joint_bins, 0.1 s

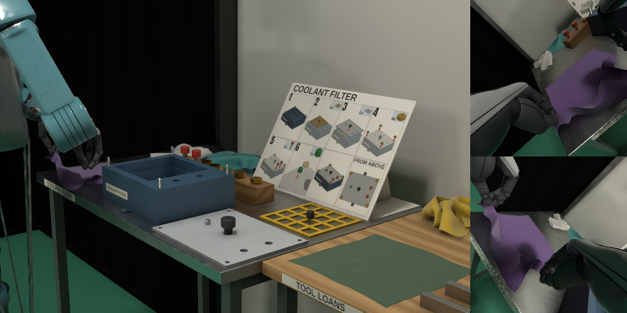R joints 18 34 -69 128 -6 -81 61, 297 -79 68, 0 0 -100, 97 25 0, 0, tips 15 42 124, 21 52 125, 5 52 125. L joints -10 25 -40 131 -16 -79 46, 293 133 68, 0 0 -100, -100 1 0, 0, tips 19 -43 123, 22 -56 126, 5 -47 122. Torso joints 417. Base. Camera -447 -1663 511, 60 76 -24, 79 -62 0

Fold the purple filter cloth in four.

128 128 128 128 128 128 128 0 128 126 129 128 129 129 128 128 128 128 128 128 128 128 128 128 0 128 128 128 128 128 128 128 128 128 128 128 128 128
